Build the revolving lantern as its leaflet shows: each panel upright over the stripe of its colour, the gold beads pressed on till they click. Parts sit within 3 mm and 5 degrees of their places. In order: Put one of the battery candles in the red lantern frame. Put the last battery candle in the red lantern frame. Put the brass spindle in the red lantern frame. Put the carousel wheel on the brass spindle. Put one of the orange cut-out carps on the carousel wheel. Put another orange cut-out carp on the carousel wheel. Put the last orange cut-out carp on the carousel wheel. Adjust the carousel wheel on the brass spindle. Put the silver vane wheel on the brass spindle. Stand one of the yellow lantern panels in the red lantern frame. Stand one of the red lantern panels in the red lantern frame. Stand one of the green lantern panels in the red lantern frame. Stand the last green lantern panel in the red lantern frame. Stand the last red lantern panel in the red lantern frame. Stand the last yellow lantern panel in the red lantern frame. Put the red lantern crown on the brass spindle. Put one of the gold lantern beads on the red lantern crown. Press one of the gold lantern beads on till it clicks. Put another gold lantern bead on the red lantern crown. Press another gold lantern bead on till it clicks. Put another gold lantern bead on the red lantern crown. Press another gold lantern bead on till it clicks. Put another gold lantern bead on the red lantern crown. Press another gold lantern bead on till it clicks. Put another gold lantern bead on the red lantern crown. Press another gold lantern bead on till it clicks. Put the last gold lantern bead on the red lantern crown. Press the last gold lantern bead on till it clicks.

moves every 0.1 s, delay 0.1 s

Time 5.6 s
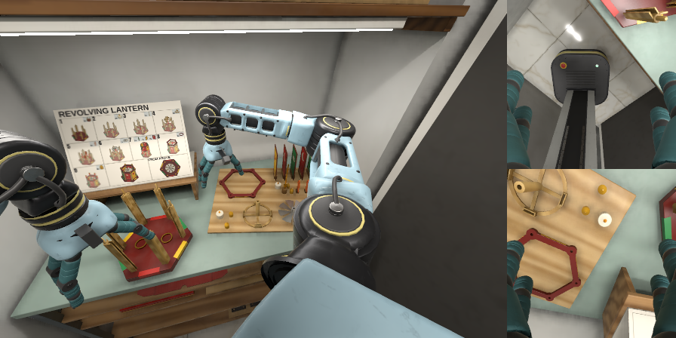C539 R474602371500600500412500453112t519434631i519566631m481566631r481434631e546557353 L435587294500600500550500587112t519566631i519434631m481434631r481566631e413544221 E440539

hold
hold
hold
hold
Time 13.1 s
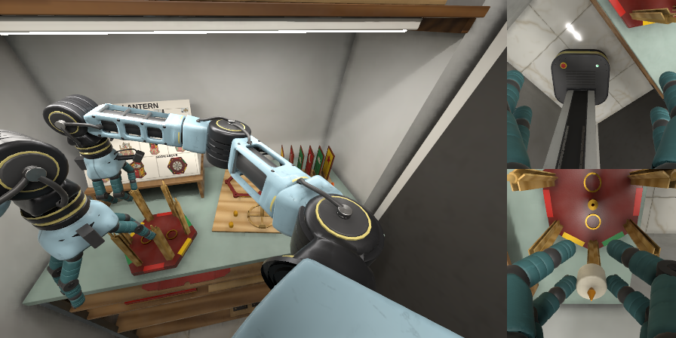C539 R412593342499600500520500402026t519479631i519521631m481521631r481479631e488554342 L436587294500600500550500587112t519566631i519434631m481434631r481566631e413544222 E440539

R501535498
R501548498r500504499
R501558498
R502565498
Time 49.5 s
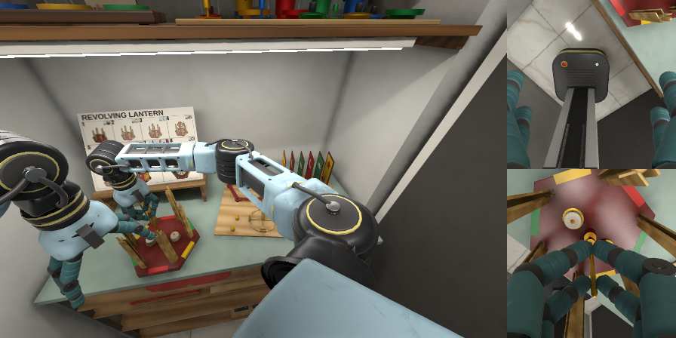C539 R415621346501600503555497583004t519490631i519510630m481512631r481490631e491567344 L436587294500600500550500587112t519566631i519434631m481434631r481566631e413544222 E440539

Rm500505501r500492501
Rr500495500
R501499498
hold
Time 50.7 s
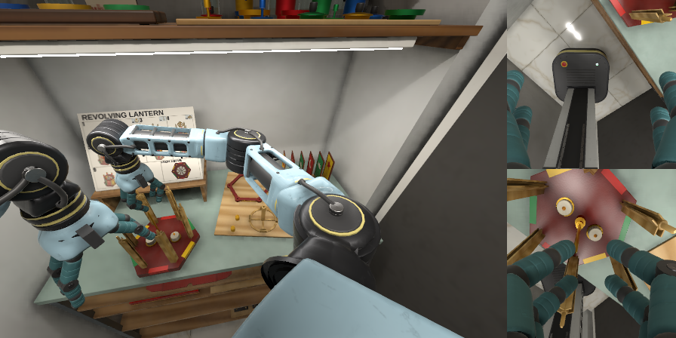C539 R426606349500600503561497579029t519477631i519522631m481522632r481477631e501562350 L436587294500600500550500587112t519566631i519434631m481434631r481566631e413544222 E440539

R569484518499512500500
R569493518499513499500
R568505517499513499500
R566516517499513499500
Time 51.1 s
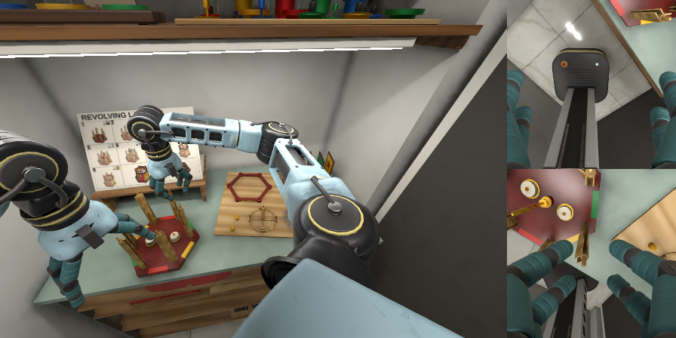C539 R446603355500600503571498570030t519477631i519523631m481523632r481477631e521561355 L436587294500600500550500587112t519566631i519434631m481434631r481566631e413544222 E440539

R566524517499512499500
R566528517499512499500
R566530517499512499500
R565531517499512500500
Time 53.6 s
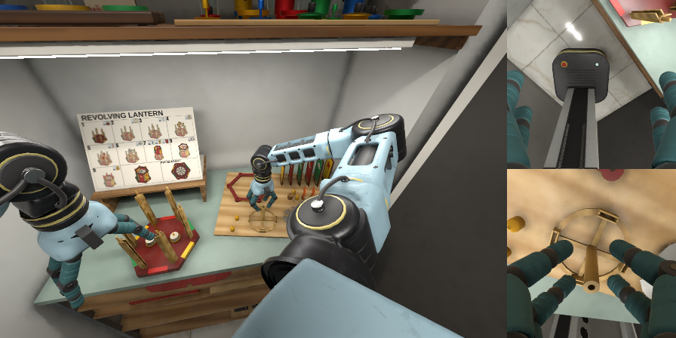C539 R509643373500600500594500535030t519477631i519523631m481523632r481477631e569551341 L435587294500600500550500587112t519566631i519434631m481434631r481566631e412545222 E440539

Rt500506500i500494500m500494500r500506500
hold
Rt500506500m500494500r500506500
Rt500506500i500494500m500494500r500506500
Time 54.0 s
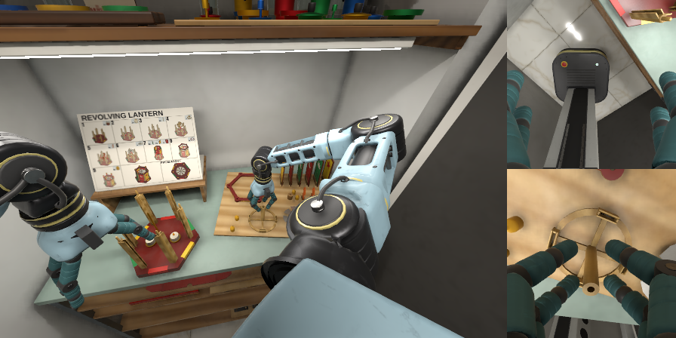C539 R509643373500600500594500535020t519482631i519518631m481518632r481482631e569551341 L435587294500600500550500587112t519566631i519434631m481434631r481566631e412545222 E440539

Rt500503500i500497500m500497500r500503500
Rt500505499i500493498m500493498r500507498
R500498499t500502500i500497500m500498500r500503500
R500494499t500505498i500494497m500493497r500507497
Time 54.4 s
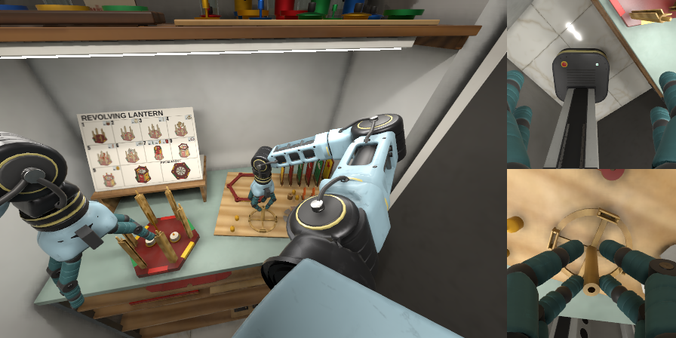C539 R509643373500600500594500535009t519487631i519513630m481514631r481486631e569551341 L435587294500600500550500587112t519566631i519434631m481434631r481566631e412545222 E440539

R500489499t500500501i500500501m500498500r500502500
R500483498t500499500
R500480498
R500479499m500497499
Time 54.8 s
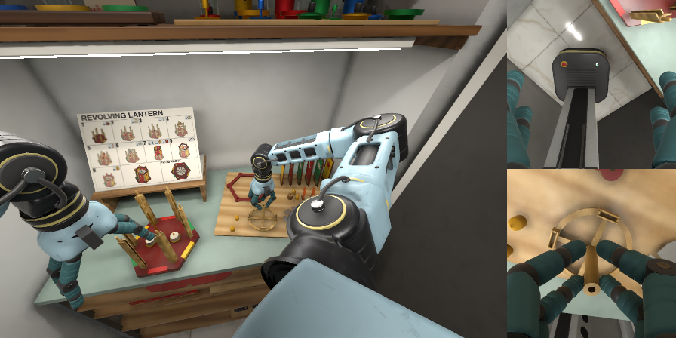C539 R509639373500600500594500535009t519488631i519512631m481514632r481486632e570550340 L435587294500600500550500587112t519566631i519434631m481434631r481566631e412545222 E440539

R501481499r500503499
R501486499
Rm500496499r500504499
hold
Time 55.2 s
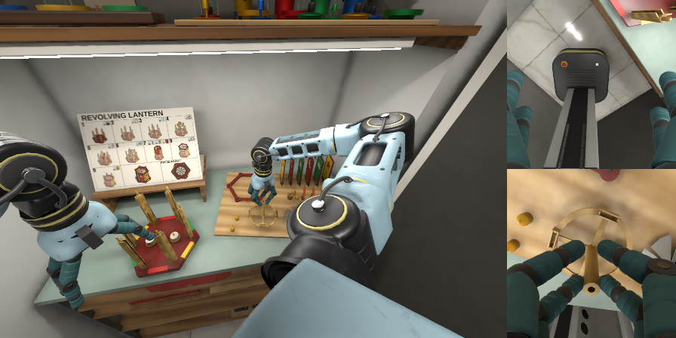C539 R509634373500600500594500535009t519487631i519513631m481514632r481486632e571549339 L435587294500600500550500587112t519566631i519434631m481434631r481566631e412545222 E440539

hold
Rr500505498
Rm500496498
Rm500495498
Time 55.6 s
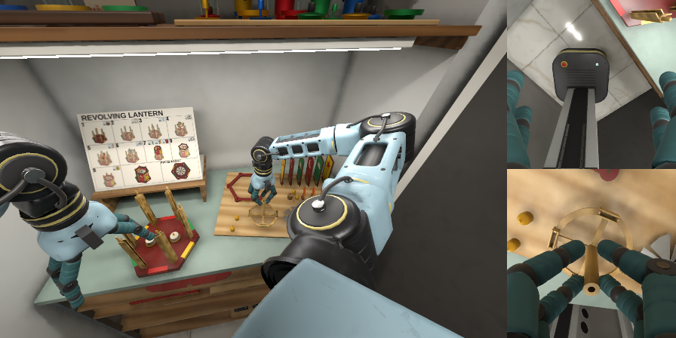C539 R509634373500600500594500535009t519487631i519513631m481514632r481486631e571549339 L435587294500600500550500587112t519566631i519434631m481434631r481566631e412545222 E440539

hold
Rr500505498
R496495497
R488489495500499500500m500494498
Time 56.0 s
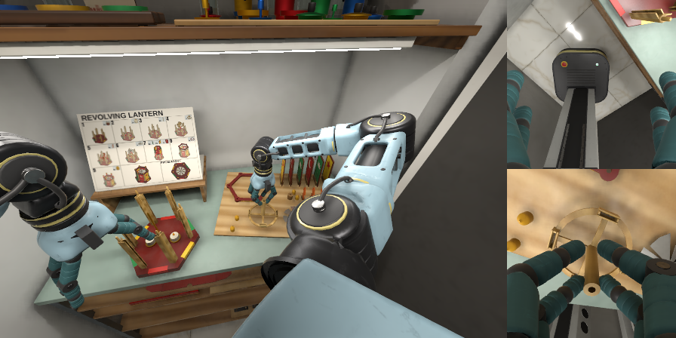C539 R509634373500600500594500535009t519487631i519513631m481514631r481486631e571549339 L435587294500600500550500587112t519566631i519434631m481434631r481566631e412545222 E440539

R477480492500497500500
R465470489500495499500r500506498
R455461486500493500500
R448456484500492500500
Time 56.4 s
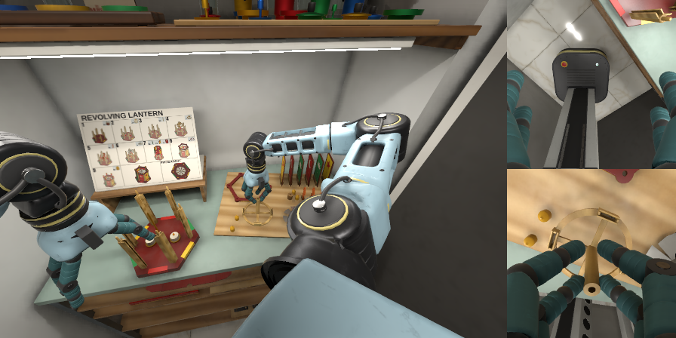C539 R500627371500600500592500539009t519487631i519513631m481514631r481487631e568551342 L435587294500600500550500587112t519566631i519434631m481434631r481566631e412545222 E440539

R444453483500491500500m500493497
R443451482500491500500
R442451482500491500500r500507498
R442450481500492500500
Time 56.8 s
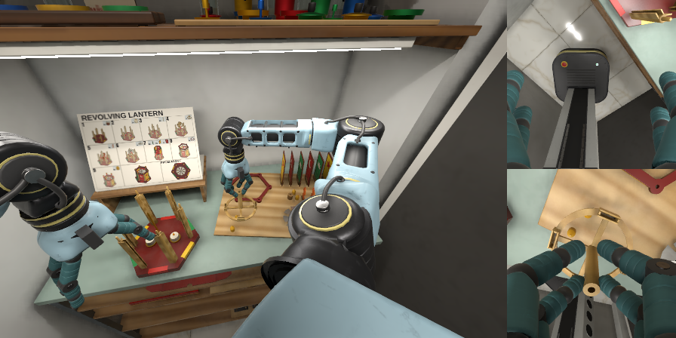C539 R482612366500600501588500548009t519487631i519513631m481513631r481486631e557556348 L435587294500600500550500587112t519566631i519434631m481434631r481566631e412545222 E440539

R442450481500492500500m500493498
R442450481500492500500
R442452481500491500500e432502514
R440456481500491500500m500492497
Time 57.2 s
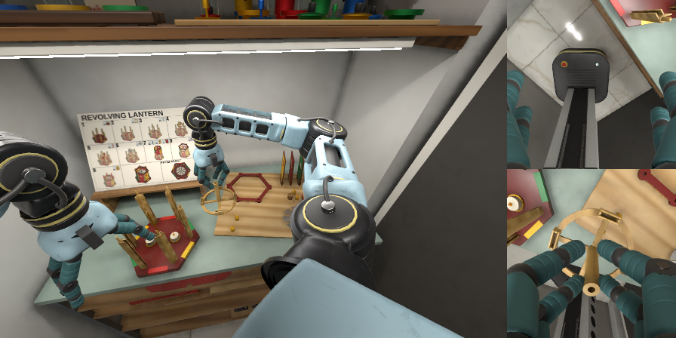C539 R465597361500600500583500555009t519487631i519513631m481513631r481487631e539559354 L436587294500600500550500587112t519566631i519434631m481434631r481566631e413544222 E440539

R437464480500490500500r500508497
R433477478500490500500e428488497 Le501501502
R429489477500489500500e429483491
R427495477501489500500m500492497e429483485
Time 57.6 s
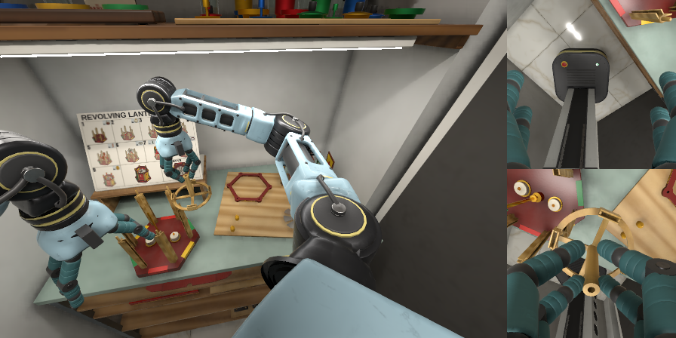C539 R444588355501600499577500564009t519487631i519513631m481513631r481487631e517556354 L436587294500600500550500587112t519566631i519434631m481434631r481566631e413544222 E440539

R428499478501489501500e432486480
R432503479501490501500r500509497
R442506482501491501500
R454508485501493501500m500491497
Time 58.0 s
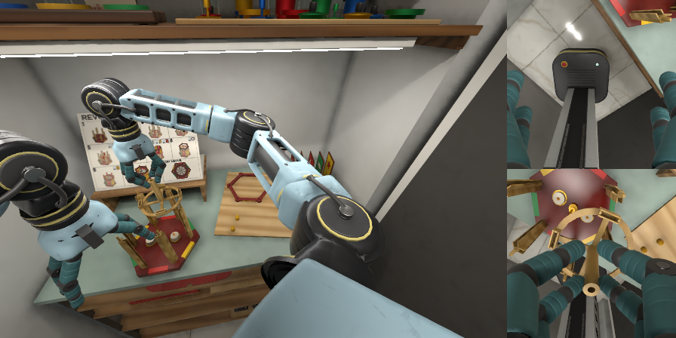C539 R423588349502600499569499572009t519487631i519513631m481513631r481487631e497553348 L436587294500600500550500587112t519566631i519434631m481434631r481566631e413544222 E440539

R469507489501495501500
R483504494
hold
R498500498r500509496
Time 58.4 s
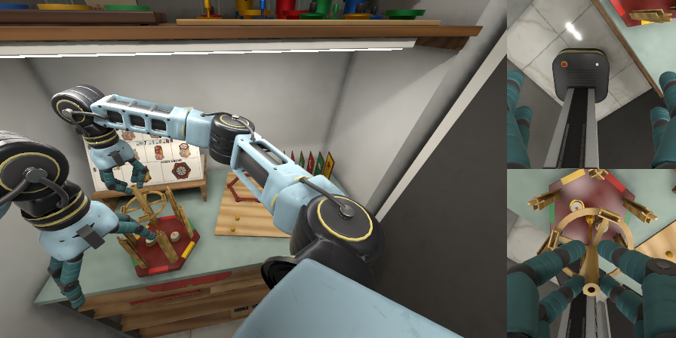C539 R415590346502600500566499575009t519487631i519513631m481513631r481487632e489552343 L436587294500600500550500587112t519566631i519434631m481434631r481566631e413544222 E440539

hold
Rr500510496
hold
Rm500490496
R501502499
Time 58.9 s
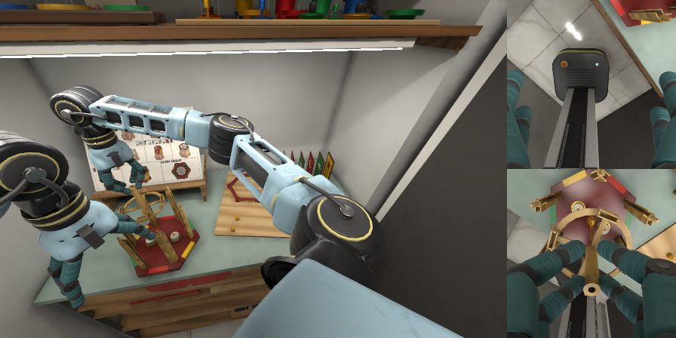C539 R415590346501600500566499575009t519487631i519513631m481513631r481487631e489552343 L436587294500600500550500587112t519566631i519434631m481434631r481566631e413545222 E440539

R501507499
R501511499500500501500
R501514499
R502514499
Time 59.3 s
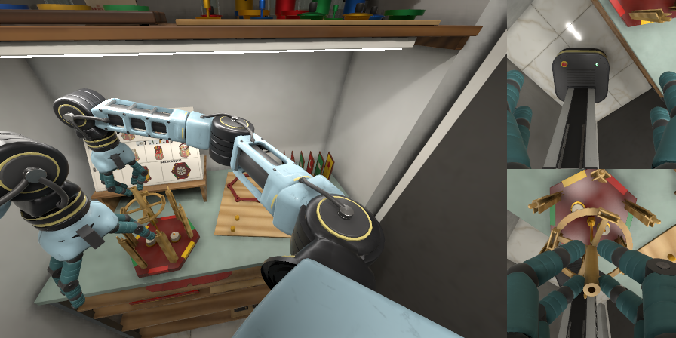C539 R415593346501600500566499575009t519487631i519513631m481513631r481487631e490554344 L436587294500600500550500587112t519566631i519434631m481434631r481566631e413545222 E440539

R502514498501500501500m500489496r500510496
R502512498
R501511498
R500510498
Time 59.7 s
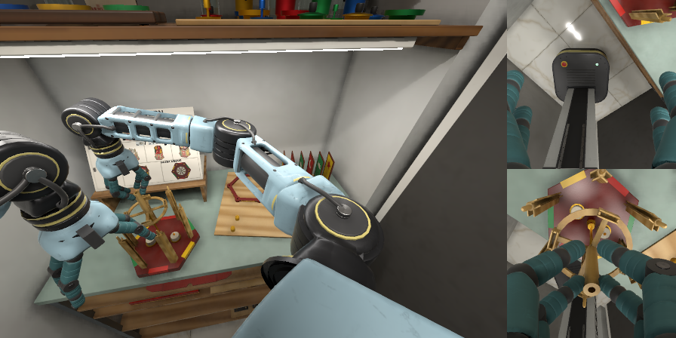C539 R415597346500600501566499575009t519487631i519513631m481513631r481487631e491556345 L436587294500600500550500587112t519566631i519434631m481434631r481566631e413545222 E440539

R500510499
R501515499r500511496
R501523499
R501532498
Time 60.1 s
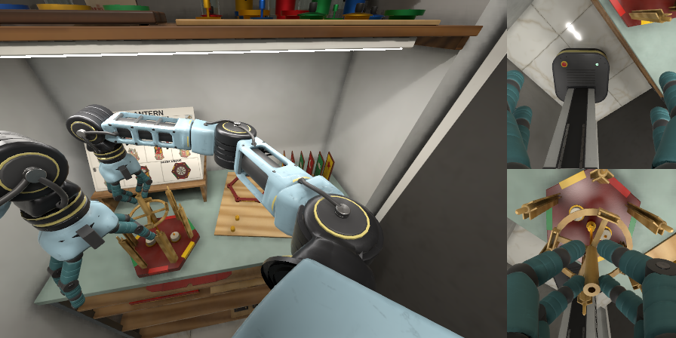C539 R415602347500600501566499575009t519487631i519513631m481513631r481487631e491558345 L436587294500600500550500587112t519566631i519434631m481434631r481566631e413545222 E440539

R501539498
R501543498
R501545499m500488495
R501542499
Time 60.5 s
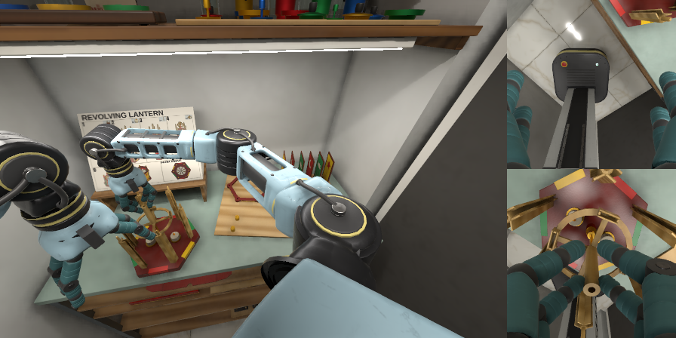C539 R415615346500600501566499575009t519487631i519513631m481513631r481487631e492563345 L436587294500600500550500587112t519566631i519434631m481434631r481566631e413545222 E440539

R501536499
R500528498
R501521498r500512496
R501513498
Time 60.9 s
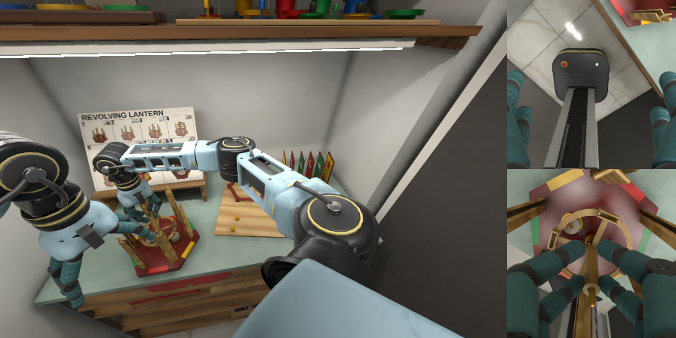C539 R415625346500600501566499575009t519487631i519513631m481513631r481487631e492567344 L436587294500600500550500587112t519566631i519434631m481434631r481566631e413544222 E440539

hold
Rr500512495
hold
Rm500488495
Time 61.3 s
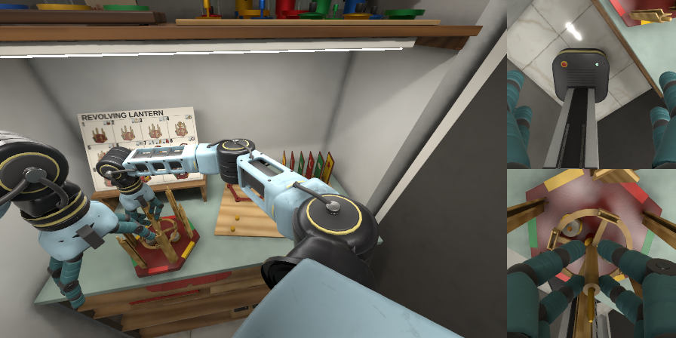C539 R415627347500600501566500575009t519487631i519513631m481513631r481487631e492568344 L436587294500600500550500587112t519566631i519434631m481434631r481566631e413545222 E440539

hold
Rt500499500i500501500m500489495r500511495
Rt500490500i500510499m500499496r500500496
Rm500501496r500498496
Ri500509500m500503497r500497497
Rm500504499r500496499
Rm500505501r500495501
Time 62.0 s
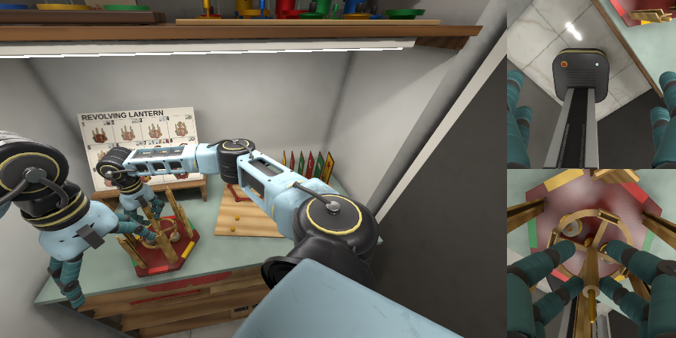C539 R415627346500600501566499575028t519478631i519522631m481515628r481484628e492568344 L436587294500600500550500587112t519566631i519434631m481434631r481566631e413545222 E440539

Rm500506503r500494503
R501493499m500506503r500495503
R503484499r500496502
R506468500500501500500
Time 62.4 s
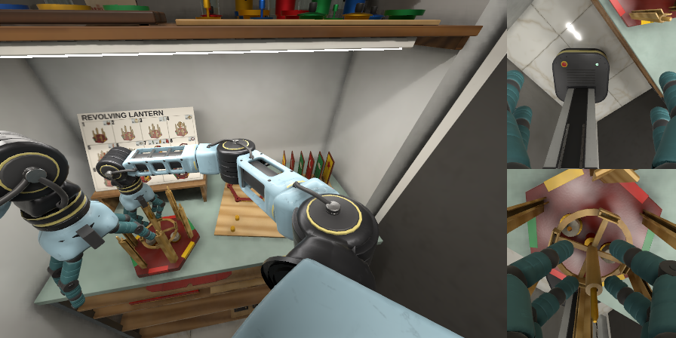C539 R415626347500600501566499575030t519477631i519523631m481521631r481478631e492567344 L436587294500600500550500587112t519566631i519434631m481434631r481566631e413545222 E440539

R509453501t500501500i500498500m500499500r500501500
R522449505501504500500t500505500i500495500m500495500r500505500
R538453510501506500500i500495500
R554463515501509500500t500505500i500495500m500495500r500505500
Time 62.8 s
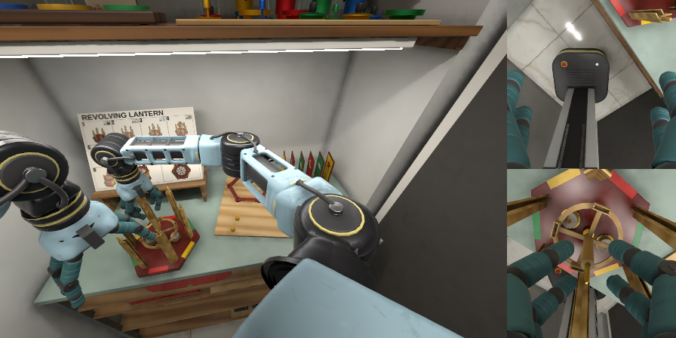C539 R419613348499600501568499574025t519480631i519521631m481520631r481480631e498562348 L436587294500600500550500587112t519566631i519434631m481434631r481566631e413545222 E440539

R564472518501511500500t500501500i500498500m500499500r500501500
R569481520501512500500t500504499i500493498m500494498r500506498
R571491520502513500500t500501500i500499500m500499500r500501500
R571501520502513500500t500505499i500492498m500493498r500507498
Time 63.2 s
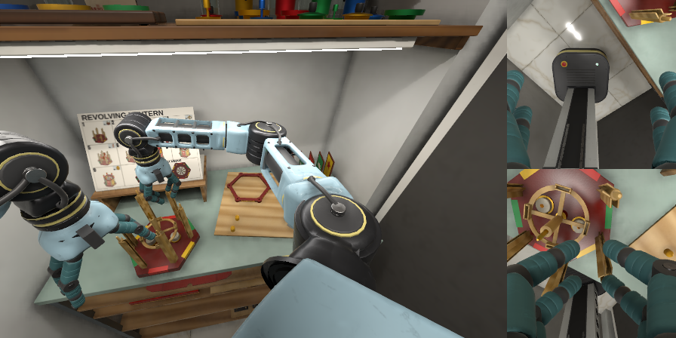C539 R437605354498600503575499566015t519484631i519515631m481516630r481484630e517560354 L436587294500600500550500587112t519566631i519434631m481434631r481566631e413545222 E440539

R571510520502513500500t500509497i500487495m500487495r500513495
R571516520502512500500t500502499i500496499m500497499r500503499
R571519520501512500500t500497501i500505502m500504502r500496502
R572521520501512500500i500508503
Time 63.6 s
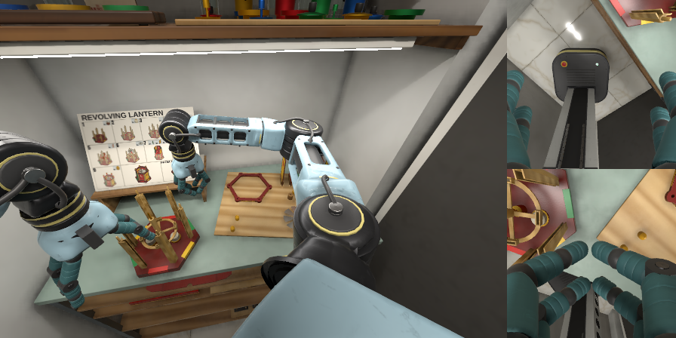C539 R459608361497600506584499555002t519489629i519508628m481508628r481492628e540559354 L436587294500600500550500587112t519566631i519434631m481434631r481566631e413545222 E440539

R572521520501513500500
R571521520502513500500t500499501
R571520520502512500500
R570520519502512500500e552488470
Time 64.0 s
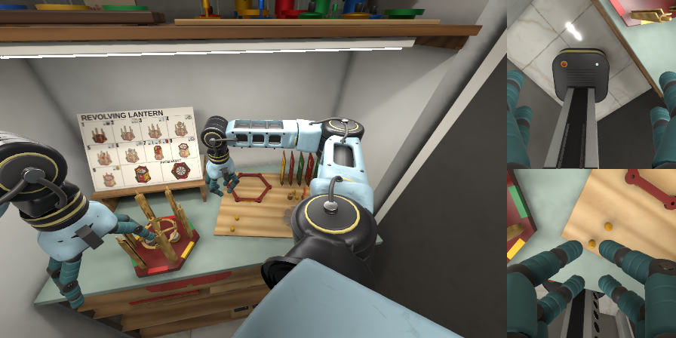C539 R481615367497600508590499543013t519485631i519514631m481515631r481485631e559556347 L436587294500600500550500587112t519566631i519434631m481434631r481566631e412545222 E440539

R570520519502512500500
R570520520502512500500
R570521520502512500500
R571520520502512500500
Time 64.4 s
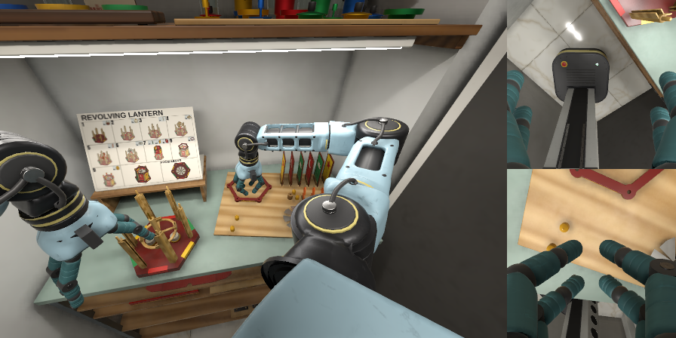C539 R502621374498599510595499531014t519485631i519515631m481515631r481485631e573551337 L435587294500600500550500587112t519566631i519434631m481434631r481566631e412545222 E440539

R571520520502513500500e528491469
R571520520503513501500
R570520520503513501500
R570520520503512501500
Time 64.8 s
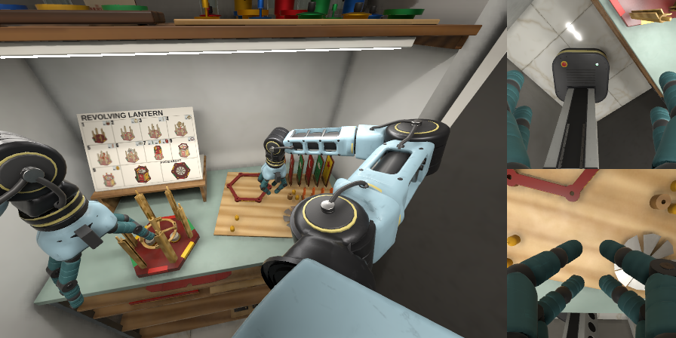C539 R524628381499599512598499518014t519485631i519515631m481515631r481485631e582549328 L435587294500600500550500587112t519566631i519434631m481434631r481566631e412545222 E440539

R570520519502512500500
R568520519502512500500e510502485
R565519518502511500500
R555517515502510500500
